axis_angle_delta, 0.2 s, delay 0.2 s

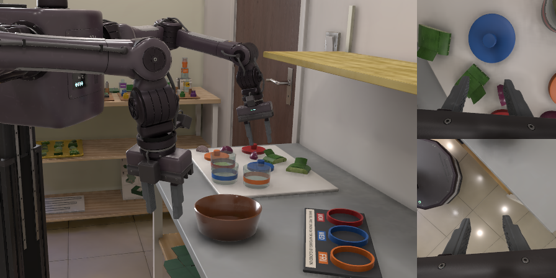R 439 -272 134, 3 18 -98, 99 -17 -1, 46. L 503 464 88, 22 -2 -97, -97 -2 -22, 50. Base. Camera 732 -1066 490, -25 94 -25, 96 26 2

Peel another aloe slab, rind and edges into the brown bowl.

right position: 0.0 0.0 0.0
left position: 1.4 3.9 -1.0; rotation: -0.30 0.12 0.95 39.8
base: 0.0 0.0 0.0
